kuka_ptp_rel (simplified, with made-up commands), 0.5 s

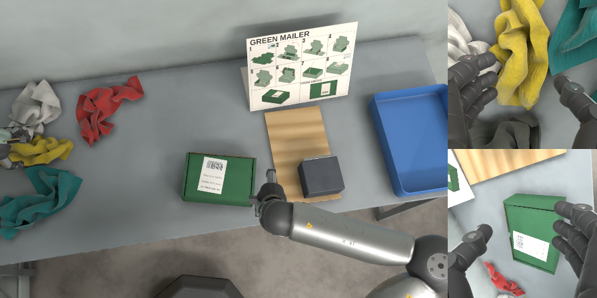R joints 117 43 -115 132 -71 -16 -5, 511 -183 219, 46 1 -89, -89 0 -46, 69, tips 0 -44 145, 23 43 147, 0 43 147, -23 43 147. L joints 76 62 -72 50 -79 -2 85, 593 595 117, 21 -8 -97, -97 -15 -20, 64, tips 0 46 145, 23 -37 147, 0 -36 147, -23 -37 147. Torso joints 750. Base. Camera 259 -79 1302, 32 3 -95, 9 -100 0

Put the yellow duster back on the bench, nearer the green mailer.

R: GRIP(69.6)
L: PTP_REL {A1 1.08, A2 -4.68, A3 -2.75, A4 -8.66, A5 0.05, A6 0.34, A7 -5.63}
L: GRIP(48.5)
L: SET_thumb({thumb_x 0.0, thumb_y -6.5, thumb_z 0.5})
L: SET_index({index_x 0.0, index_y 3.6, index_z -0.4})
L: SET_middle({middle_x 0.0, middle_y 2.8, middle_z -0.4})
L: SET_ring({ring_x 0.0, ring_y 3.8, ring_z -0.4})
